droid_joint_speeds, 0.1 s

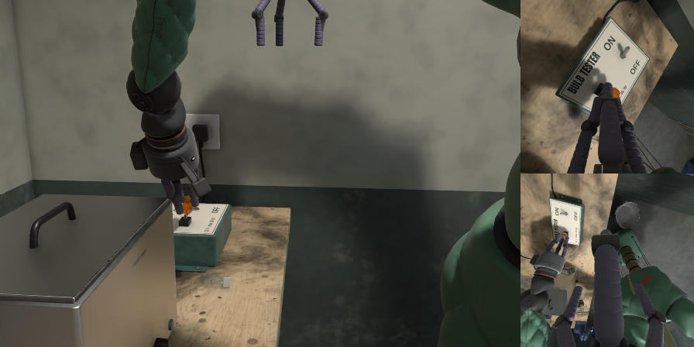R joints -25 41 -5 79 -19 76 31, 571 -1 1274, 0 0 -100, 0 -100 0, 102. L joints 11 35 24 82 21 21 -11, 643 174 1007, 35 -38 -86, 28 -83 48, 21. Torso joints 367. Camera -82 600 1269, 75 -62 -25, -64 -77 0

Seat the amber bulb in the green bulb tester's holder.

[0.00, 0.00, 0.00, 0.00, 0.00, 0.00, 0.00, 0.00, 0.17, 0.08, 0.03, -0.18, 0.53, 0.37, -0.45, 0.87, 0.000]
